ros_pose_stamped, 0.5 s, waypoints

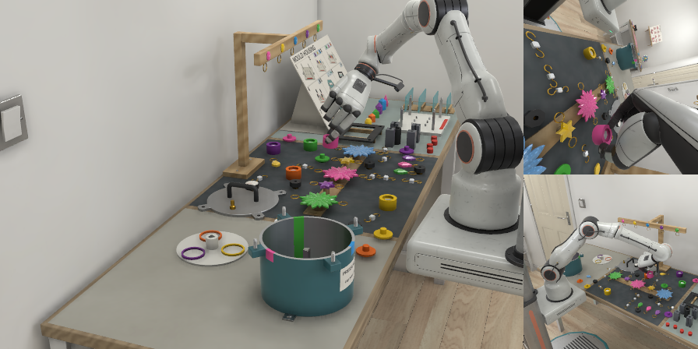R 560 -326 120, 54 14 -83, -27 96 -2, 21, tips 21 37 176, 22 94 178, 9 64 89, -14 61 79, -31 60 72. Base. Camera -167 1509 790, 43 -82 -37, -89 -46 -3
pose: {position: {x: 0.5602, y: -0.3258, z: 0.1195}, orientation: {x: -0.132, y: 0.947, z: 0.032, w: 0.291}}
gripper: {position: 0.0212}
thumb: {thumb_x: 0.0211, thumb_y: 0.0366, thumb_z: 0.1765}
index: {index_x: 0.0215, index_y: 0.0937, index_z: 0.1776}
middle: {middle_x: 0.0095, middle_y: 0.0643, middle_z: 0.0890}
ring: {ring_x: -0.0143, ring_y: 0.0614, ring_z: 0.0794}
little: {little_x: -0.0314, little_y: 0.0597, little_z: 0.0719}
base: {forward: 0.0000, left: 0.0000, turn_left: 0.000}

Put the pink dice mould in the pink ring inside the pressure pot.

pose: {position: {x: 0.5065, y: -0.1313, z: 0.1445}, orientation: {x: -0.275, y: 0.916, z: 0.084, w: 0.279}}
gripper: {position: 0.0061}
thumb: {thumb_x: 0.0225, thumb_y: 0.0501, thumb_z: 0.1738}
index: {index_x: 0.0233, index_y: 0.0806, index_z: 0.1744}
middle: {middle_x: 0.0095, middle_y: 0.0645, middle_z: 0.0891}
ring: {ring_x: -0.0145, ring_y: 0.0617, ring_z: 0.0791}
little: {little_x: -0.0309, little_y: 0.0597, little_z: 0.0719}
base: {forward: 0.0000, left: -0.0003, turn_left: 0.000}
